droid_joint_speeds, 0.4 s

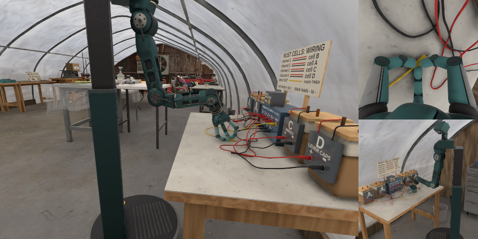R joints 30 5 95 27 -78 75, 466 -203 5, 30 -44 -85, -47 -84 27, 10, tips 0 -13 137, 12 7 136, -10 6 136. Torso joints 710. Base. Camera -56 -926 327, 31 92 -25, 95 -32 2

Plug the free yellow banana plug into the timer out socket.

[0.00, 0.00, 0.00, 0.00, 0.00, 0.00, 1.00, 0.000, 0.010, -0.004, -0.013, -0.006, -0.008, 0.006, -0.003, -0.009, 0.000, 0.000, 0.000, 0.000]
